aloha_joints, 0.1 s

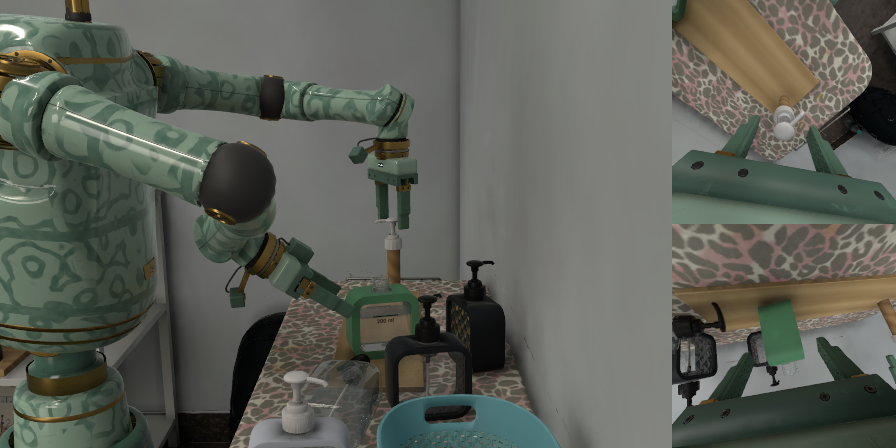R joints 83 17 -120 119 33 -97 141, 450 -4 860, 78 25 -58, -28 96 3, 88. L joints 83 50 -80 88 114 -106 102, 534 310 916, 0 0 -100, -51 86 -1, 66. Torso joints 313. Base. Camera 553 -1241 1260, -8 97 -22, 100 8 -3
[1.449, 0.874, -1.398, 1.539, 1.991, -1.852, 1.774, 0.60, 1.448, 0.301, -2.094, 2.075, 0.571, -1.695, 2.468, 0.80, 0.313, 0.000, 0.000, 0.000]

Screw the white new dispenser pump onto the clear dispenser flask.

[1.387, 0.862, -1.395, 1.518, 1.918, -1.782, 1.733, 0.60, 1.423, 0.289, -2.099, 1.980, 0.508, -1.592, 2.424, 0.80, 0.314, 0.000, 0.000, 0.000]
